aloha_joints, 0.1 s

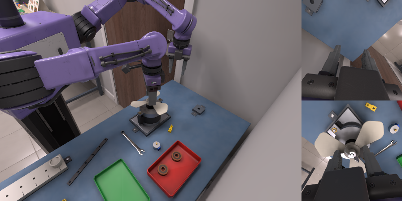R joints 107 -8 76 70 82 98 -171, 463 132 136, -1 0 -100, 57 -82 -1, 49. L joints 143 52 31 100 -37 -88 -28, 505 338 155, 0 0 -100, -99 -14 0, 49. Torso joints 713. Base. Camera 646 -289 544, -29 67 -68, 91 41 1
[2.488, 0.912, 0.543, 1.745, -0.640, -1.537, -0.496, 0.52, 1.862, -0.132, 1.331, 1.215, 1.429, 1.705, -2.986, 0.52, 0.713, 0.000, 0.000, 0.000]

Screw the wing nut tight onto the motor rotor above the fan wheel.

[2.488, 0.911, 0.541, 1.744, -0.639, -1.535, -0.489, 0.89, 1.864, -0.133, 1.331, 1.212, 1.430, 1.708, -2.988, 0.09, 0.713, 0.000, 0.000, 0.000]
